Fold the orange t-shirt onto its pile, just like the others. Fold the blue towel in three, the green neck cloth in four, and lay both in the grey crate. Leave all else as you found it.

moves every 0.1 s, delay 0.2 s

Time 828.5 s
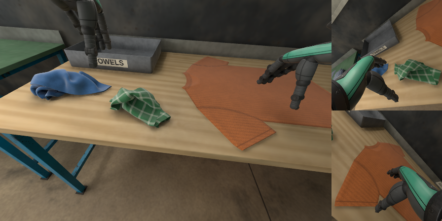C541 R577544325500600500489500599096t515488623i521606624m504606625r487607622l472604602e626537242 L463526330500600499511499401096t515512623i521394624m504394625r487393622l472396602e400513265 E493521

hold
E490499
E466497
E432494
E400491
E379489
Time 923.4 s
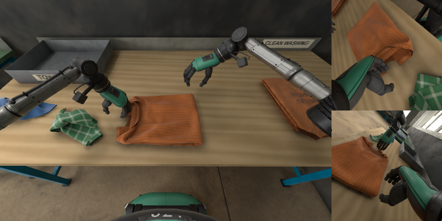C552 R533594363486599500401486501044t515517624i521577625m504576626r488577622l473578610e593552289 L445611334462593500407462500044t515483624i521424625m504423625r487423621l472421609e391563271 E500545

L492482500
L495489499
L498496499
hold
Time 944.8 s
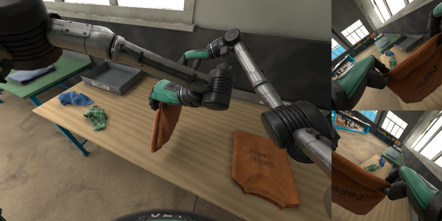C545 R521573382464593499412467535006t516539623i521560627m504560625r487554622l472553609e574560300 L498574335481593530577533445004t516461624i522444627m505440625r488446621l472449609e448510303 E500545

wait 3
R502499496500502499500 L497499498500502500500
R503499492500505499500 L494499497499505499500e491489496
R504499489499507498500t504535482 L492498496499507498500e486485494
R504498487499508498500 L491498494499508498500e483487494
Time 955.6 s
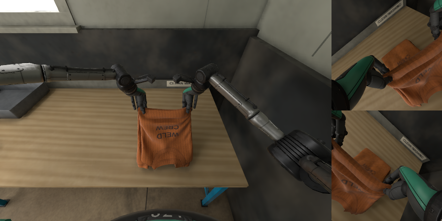C545 R525610364492594468484530594005t509537624i521555627m505560625r487552622l472551609e582575289 L473612363511594469489470405004t519462624i522444627m505442624r488448620l472449609e408528297 E500545

R499510512500500500500 L500510512
R500510510 L500509510499500500500
R500508508500500500500 L500508508
R500505505 L499505504
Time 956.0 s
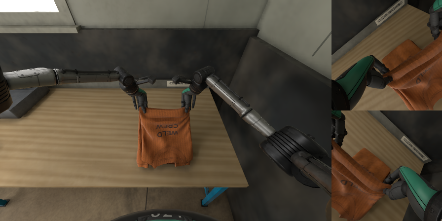C545 R525615371492594468484531594005t509537624i521555627m505560625r487552622l472551609e577574291 L473617369511594468489469406004t519462624i522444627m505442624r488448620l472449609e413533301 E500545

hold
L500499500
L500499500
hold
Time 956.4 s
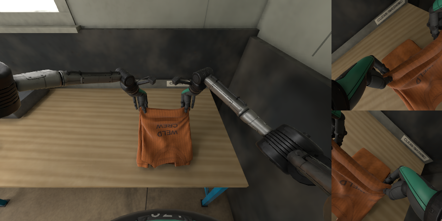C545 R525617372492594468484531594005t509537624i521555627m505560625r487552622l472551609e575574292 L473618370511594467489469406004t519462624i522444627m505442624r488448620l472449609e414535301 E500545

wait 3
R500499500
hold
R500498500e501501501 L500499500e501497500
Re501503502 Le500499500
Re501506502 L500499500e498503499
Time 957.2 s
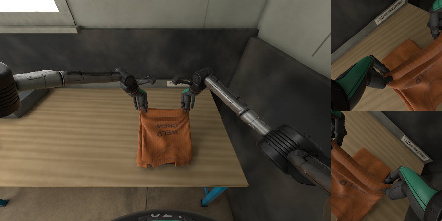C545 R525617372492594468484531594005t509537624i521555627m505560625r487552622l472551609e575574292 L473618370511594468489469406004t519462624i522444627m505442624r488448620l472449609e414535301 E500545

Re501506502 Le497504499
Re501507503 Le497505499
Re501509503 L500498499e497506499
Re501511504 Le496508499
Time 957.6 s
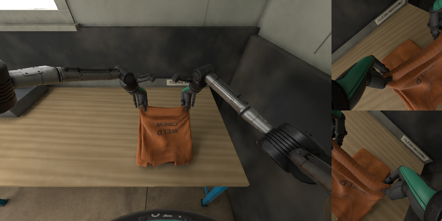C545 R525614372492594468484531594005t509537624i521555627m505560625r487552622l472551609e576573292 L473615370511594468489469406004t519462624i522444627m505442624r488448620l472449609e414532301 E500545

Re502511504 L500498500e496508499
R500498500e502512505 Le496509499
Re501513506 Le496510499
R500498500e501514506 Le495511499
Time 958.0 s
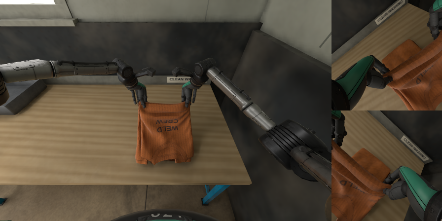C545 R525607371492594468484531594005t509537624i521555627m505560625r487552622l472551609e577571293 L473609370511594468489469406004t519462624i522444627m505442624r488448620l472449609e412529300 E500545

Re501514506 Le495511499
Re501514507 L500498499e495512499
Re501514507 Le495513499
Re500514507 Le496513500
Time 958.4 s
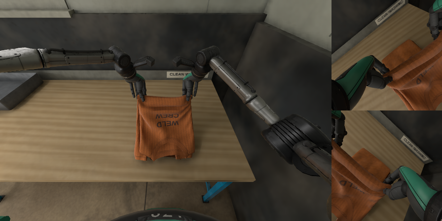C546 R525598370492594468484530594005t509537624i521555627m505560625r487552622l472551609e577568294 L473600368511594468489469406004t519462624i522444627m505442624r488448620l472449609e410525298 E500545

Re500513507 Le497512500
Re500513507 Le497512500
Re500513508 Le496512500
R500499500e500514508 Le496513500
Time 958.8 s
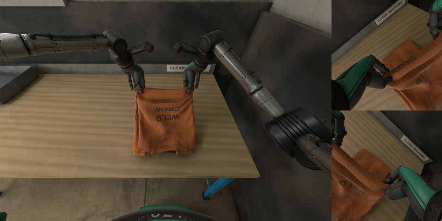C547 R525588367492594468483530594005t509537624i521555627m505560625r487552622l472551609e578565295 L473590366511594468489469406004t519462624i522444627m505442624r488448620l472449609e408521296 E500545

Re499514509 Le497514501
Re499514509 Le497514501
Re499514509 Le497514501
Re499513509 Le497514501
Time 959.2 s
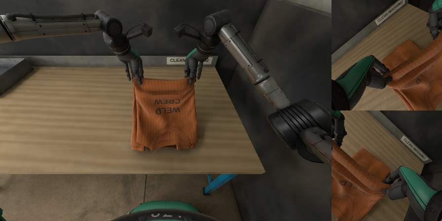C548 R525578365492594468483530594005t509537624i521555627m505560625r487552622l472551609e578561295 L473580363511594468489469406004t519462624i522444627m505442624r488448620l472449609e407517293 E500545

Re499513509 Le497514501
R500500500e499513510 L499500499e497514502
Re498513510 Le498514502
Re498511508 L500500500e499512502
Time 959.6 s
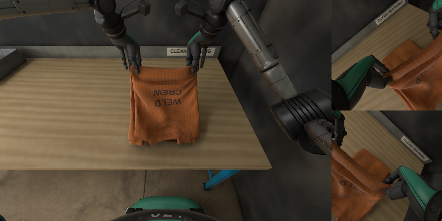C550 R525568361492594468483530594005t509537624i521555627m505560625r487552622l472551609e578558295 L473570360511594468489469406004t519462624i522444627m505442624r488448620l472449609e405513290 E500545

Re499508507 Le499509502
Re499506505 Le499508502
R500501500e499505504 L500501499e499507502
Re499504503 Le500504501
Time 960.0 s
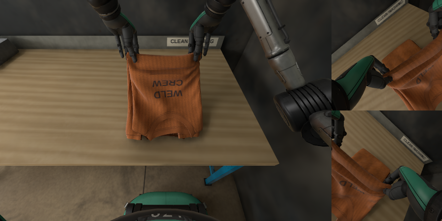C552 R525560358492594468483530594005t509537624i521555627m505560625r487552622l472551609e577554296 L472561356511594468490469406004t519462624i522444627m505442624r488448620l472449609e405509287 E500545

R500502500499501500500
hold
hold
hold
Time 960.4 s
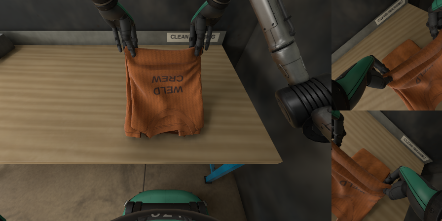C553 R525557356492594467484531594005t509537624i521555627m505560625r487552622l472551609e576552296 L472558355511594468490469406004t519462624i522444627m505442624r488448620l472449609e404508286 E500545

hold
hold
hold
hold
R500511503498499500500e504501500 L500512504498500501500
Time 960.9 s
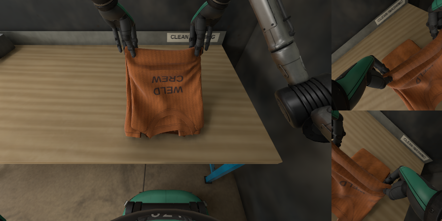C553 R525557357492594467484531594005t509537624i521555627m505560625r487552622l472551609e576552296 L472558355511594468489469406004t519462624i522444627m505442624r488448620l472449609e404508286 E500545

R500523506496499499500e505500499 L499523508496500501500
R501528509495500499500e502502499 L499528510495500501500
R501525509496500499500 L500524509496500500500
R500517504 L499516504
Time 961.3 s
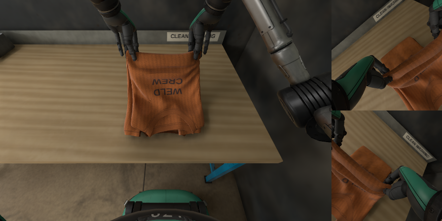C553 R525563358493593464483535592005t509537624i521554627m505560625r487552622l472551609e577552296 L472564357510593464490465407004t519462624i522444627m505442624r488448620l472449609e406510288 E500545

L499505501
hold
hold
hold
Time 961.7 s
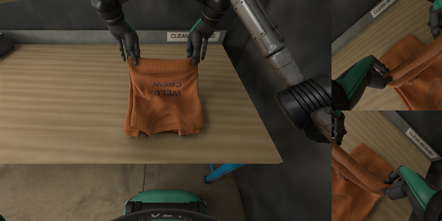C553 R525568360493592461484537591005t509537624i521554627m505560625r487552622l472551609e577553295 L472569359510592462490462408004t519462624i522444627m505442624r488448620l472449609e408513290 E500545

B505500500
B513500500
R500501502499500500500 B521500500
B524500500
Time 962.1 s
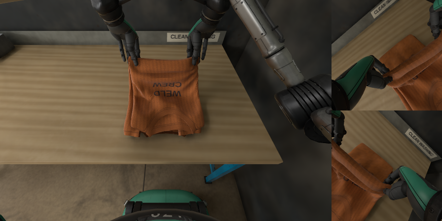C553 R525568360493592462484537592005t509537624i521554627m505560625r487552622l472551609e577553296 L472569359510592462490463408004t519462624i522444627m505442624r488448620l472449609e408513290 E500545

B523500500
B517500500
L500497496 B509500500
hold
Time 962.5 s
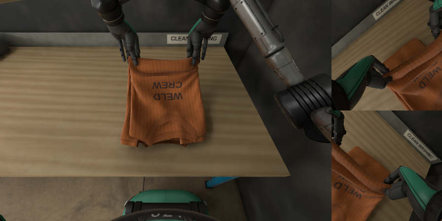C553 R525569359493592461484538591005t509537624i521554627m505560625r487552622l472551609e577553293 L472570358510592461490462408004t519462624i522444627m505442624r488448620l472449609e408513288 E500545

hold
hold
hold
R500501502 L500501502
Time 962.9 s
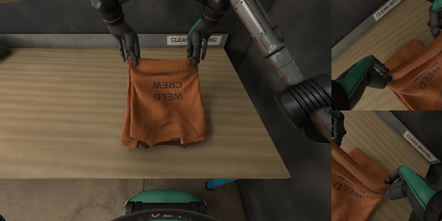C553 R525568360493592461484537591005t509537624i521554627m505560625r487552622l472551609e577553296 L472569359510592462490463408004t519462624i522444627m505442624r488448620l472449609e408513291 E500545

R500505503499500500500 L500505503499500500500
R500509506 L500510506
R500515509498500499500 L499515510498500500500
R500518512498500499500 L499517512497500500500
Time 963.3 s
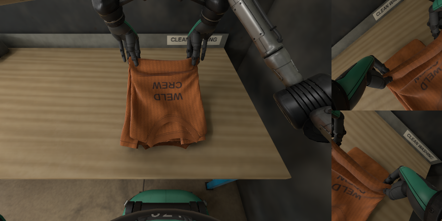C553 R525570361493591460484538591005t509537624i521554627m505560625r487552622l472551609e576553296 L472571359510592461490462408004t519462624i522444627m505442624r488448620l472449609e408513291 E500545

R499520513498500500500 L500520513497500501500
R500521513497500500500 L500522514498500501500
R500523513497500499500 L499523513498500500500
R500523513498500499500 L498523513497500500500
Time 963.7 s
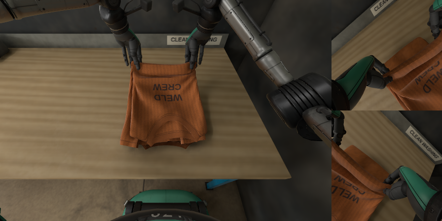C553 R524578366493590457484542590005t510537624i521554627m505560625r487552622l472551609e573553296 L472579364509590457490458410004t519462624i522444627m505442624r488448620l472449609e413517294 E500545

R499523513498500499500 L499523513497500500500
R499523513497500499500 L500523513497500500500
R500521511497500499500 L499521512497500501500e521511507
R500519510498500499500 L499520510498500501500
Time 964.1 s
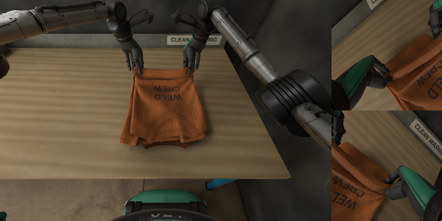C553 R524588372494588453485546587005t510537624i521554627m505560625r487552622l472551609e567552298 L472589370509588453490454412004t519462624i522444627m505442624r488448620l472449609e420524298 E500545

R500517508498500500500 L499517508498500500500
R500513506 L499514506498500500500
R500507504500500499500 L499507504
R500503501500500499500t510539480
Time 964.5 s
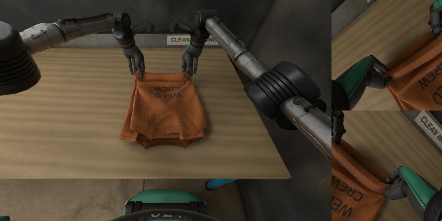C553 R524596375494586449485550585005t510537624i521554627m505560625r487552622l472551609e558549300 L471597374509586449490450414004t519462624i522444627m505442624r488448620l472449609e429530301 E500545

hold
hold
L500500500
hold
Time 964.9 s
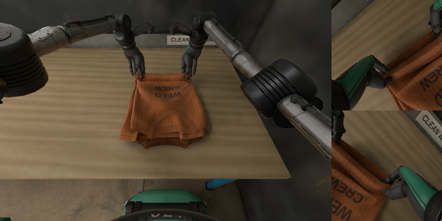C553 R524597376495586449485550585005t510537624i521554627m505560625r487551622l472551609e556548300 L471599375509586449491450414004t519462624i522444627m505442624r488448620l472449609e431532302 E500545

Rt510538481m500489495 Li497527488m500507497
R500499500501500500500t508526489i499487494m500496498r500503500l499507501 L500499499501500500500t500476489i498516493m500501499r500495501l499494501
R500498499t506500498i500507499m500509500r500511500l498516502 L500498499502500500500t497501498i499495499m499489501r500483502l498484501
R501499499502500501500t505481501i499521499m500514500r500522501l500523501 L499498499502500500500t497520500i500480498m499482501r500479501l500476500
R500499499t505477501i498520499m500516500r501518500 L499499499502500500500t497524501i499481499m500483501
R500499499502500500500t502478500i498517498l501508499 L500499499t498522500i500482498r500489500l501490499
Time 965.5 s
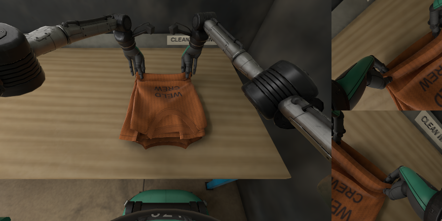C553 R524597376495586450485549586008t511537624i523558627m504563625r487556622l471559610e557549300 L471598375509586450491451413007t518462624i521442627m504438624r488441621l471441610e430531301 E500545

R499498499502500500500t500492499i500506499m500505500r500507499l501507498 L500498500502500500500t499508500i500494499m500497500l501494499
R500498499t500499500i500501500m500501500l501505499 Lt500501500
R500498499502500501500t500502501 L500498499502500500500
R500499500504500501500t500502500m500499500 L500499500504500500500i500501500
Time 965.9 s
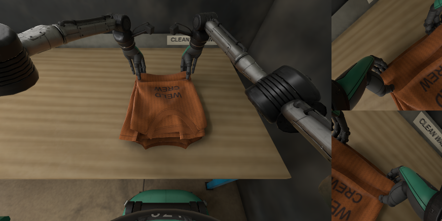C553 R524597376494588452485546587050t515513624i520579625m504578625r488575622l472576610e560551299 L471598374509588453490453412050t515486624i521421625m504422625r488423622l472422609e427530301 E500545

R500499501506500501500 L500498500506500500500t500499500
R500499502507500501500 L500498502507500499500
R500499502507500502500 L500498503508500499500
R500499504507500502500 L500499504508500499500
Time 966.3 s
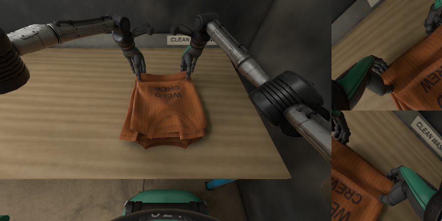C553 R524596376493590457485541590047t515516624i521578625m504578625r488578621l472580609e564554298 L471598375509590458491458410048t515485624i521422625m504422625r488422622l472420609e424529300 E500545

R500498505507500501500 L500498504507500499500
R501498505507500501500 L500498505507500499500
R500498505507500502500 L500498506507500499500
R500498507507500502500 L500498507507500499500
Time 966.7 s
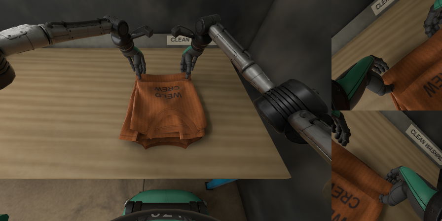C553 R524596379492595469484530594047t515516624i521578625m504578625r488578621l472580609e569558296 L471597377510595469490470405047t515484624i521422625m504422625r488422622l472420609e418528298 E500545

R500499509507500501500 L500498508507500499500e498496499
R500499509507500501500 L500498509507500499500
R500498510507500501500 L500498510507500499500
R501497509507500501500 L499499509507500500500
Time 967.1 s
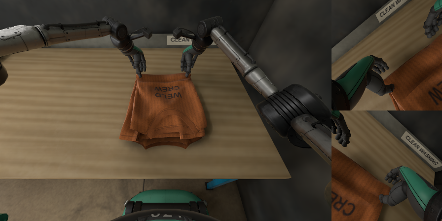C553 R524596382490597478484521596047t515516624i521578625m504577625r488578621l472580609e570560295 L471597380511597478489479403047t515484624i521422625m504422625r488422622l472420609e417527297 E500545

R500496508507500502500 L500497509507499499500
R500496506506500501500 L500495507506499499500
R501495505505500501500 L499494504505500500500
R502492504504500501500 L498491504504500500500
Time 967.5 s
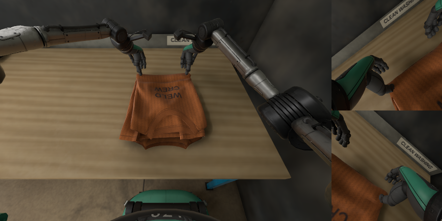C553 R524595387487599489483509598047t515516624i521578625m504577625r488578621l472580609e571561294 L471596386513599490490491401047t515484624i521422625m504422625r488422622l472420609e416527297 E500545

R504488503503500500500 L496488504503500499500
R505484503503500500500 L495484503503500499500
R506481503502500501500 L495481502503500500500
R506478502502500501500e508492502 L494478501503500500500
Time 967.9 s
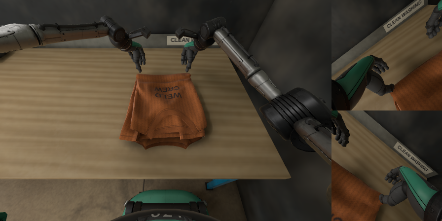C553 R525591389487599494483504599047t515516624i521578625m504577625r488578621l472580609e573561294 L470593388513599494490496401047t515484624i521422625m504422625r488422622l472420609e415526296 E500545

R506478501502500500500e509492500 L494478500502500500500e494489496
R504487500502500500500 L496486500
R501494500
hold
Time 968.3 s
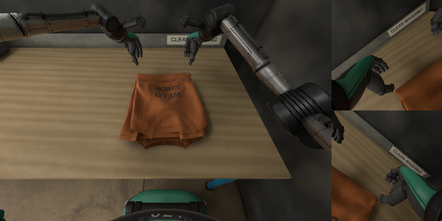C553 R528582390486599498483500599047t515516624i521578625m504577625r488578621l472580609e576557294 L468583388513599499490500401047t515484624i521422625m504422625r488422622l472420609e412521294 E500545

R500500500
B499500500
B490500500
B475500501
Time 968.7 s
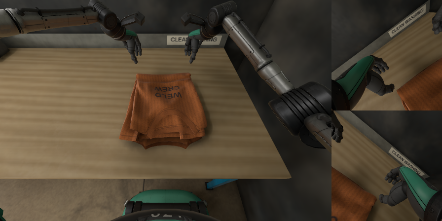C553 R528581390486599498483499599047t515516624i521578625m504577625r488578621l472580609e576557294 L467583388513599499490500401047t515484624i521422625m504422625r488422622l472420609e412521294 E500545

B461500502
B454500502
B454500502
B463499501
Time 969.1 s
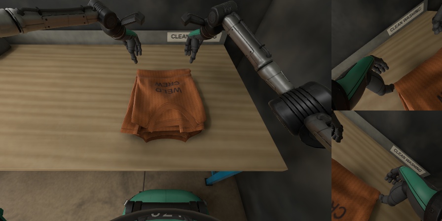C553 R528582389486599498483500599047t515516624i521578625m504577625r488578621l472580609e576557291 L467583388513599498490499401047t515484624i521422625m504422625r488422622l472420609e412521291 E500545

B479499501
hold
hold
hold
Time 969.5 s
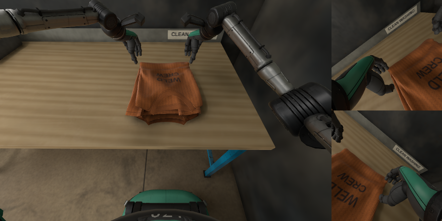C553 R528580390486599499483499599047t515516624i521578625m504577625r488578621l472580609e576558296 L467582389513599499490501401047t515484624i521422625m504422625r488422622l472420609e412521296 E500545

hold
hold
hold
hold
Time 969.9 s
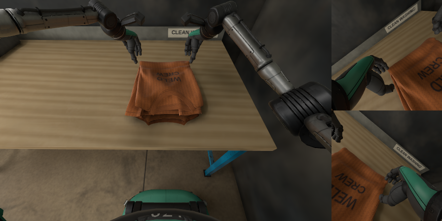C553 R528581390486599498483500599047t515516624i521578625m504577625r488578621l472580609e576557294 L467583388513599498490500401047t515484624i521422625m504422625r488422622l472420609e412521294 E500545

hold
hold
hold
R507499490500501500500t500494500i500505500m500506500r500506500l500506500 L495499489500499500500t500506500i500494500m500494500r500494500l500494500
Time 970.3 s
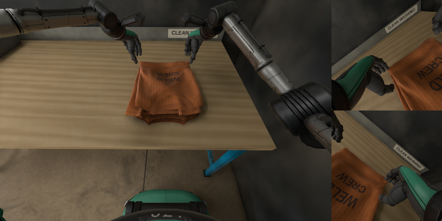C553 R528581390486599498483499599047t515516624i521578625m504577625r488578621l472580609e576557294 L467583388513599498490500401047t515484624i521422625m504422625r488422622l472420609e412521294 E500545

R515500481500503499500t500490500i500510500m500511500r500511500l500510499 L490500479500498501500t500510500i500490500m500490500r500490500l501493501
R520501475500505499500r500509500 L486500471500498501500
R521501471500505499500 L485501467500498501500l501499500
R522503468500505498500 L484503463500497502500l500497499e473493478
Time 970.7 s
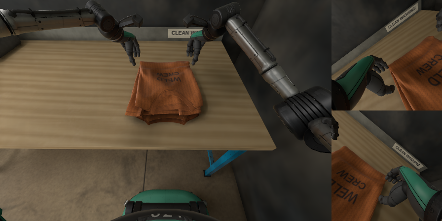C553 R532581384487599499486499599062t515509624i521586625m504586626r487586622l472588609e583561290 L465583383513599499491500400062t515491624i521414625m504414625r487414622l473413610e405519290 E500545

R521504466499505498500 L485504461500497502500e474495477
R520505465499506499500 L486505461500497502500e475497476
R518507465499506499500 L487508460499497502500
R514507465499505499500 L490509461499498501500
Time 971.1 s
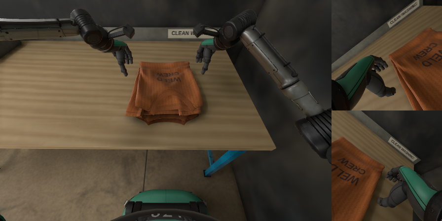C553 R540583373489599500493499600067t515506624i521588625m504588625r487588621l472590608e593564282 L459584369511599501495501400067t515494624i521412625m504412625r487412622l473412610e396518282 E500545

R511510466499503499500 L491512463499499501500
R509515469 L493515466
R507519472 L494519469
R505520476 L496519474e492506488
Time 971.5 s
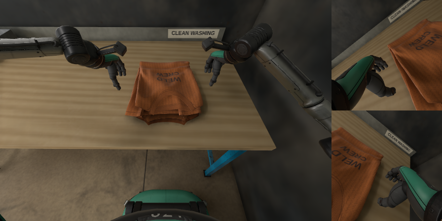C553 R546586357491600501500499600067t515506624i521588625m504588625r487588621l472590608e603567271 L454588352509600501499501400067t515494624i521412625m504412625r487412622l473411609e386520272 E500545

R503518481 L498516479
R502510489 L499509488
hold
hold
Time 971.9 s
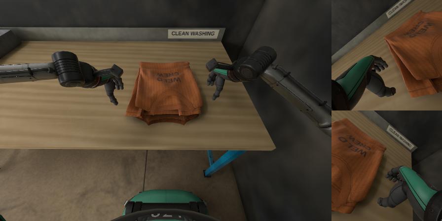C553 R549595347491600501501499600067t515506624i521588625m504588625r487588621l472590608e609568262 L452596341509600501498501400067t515494624i521412625m504412625r487412622l473411609e381523266 E500545

hold
hold
hold
R500505500 L500505499
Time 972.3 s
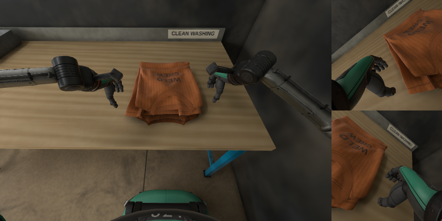C553 R549595346491600500500500600067t515506624i521588625m504588625r487588621l472590608e610568261 L452597340509600500498500400067t515494624i521412625m504412625r487412622l473411609e381524266 E500545

R499510501 L500511499
R499514501 L501514499
R499514501 L501514500
R499514501 L501514499
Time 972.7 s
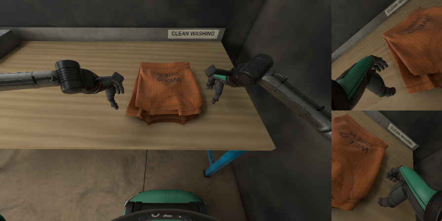C553 R548598347491600500500500600067t515506624i521588625m504588625r487588621l472590608e609569261 L452600339509600500498500400067t515494624i521412625m504412625r487412622l473411609e381524266 E500545

R499513501 L502512499
R498510500 L503510499
R496508500 L504508499
R494506500e498502503 L506506500
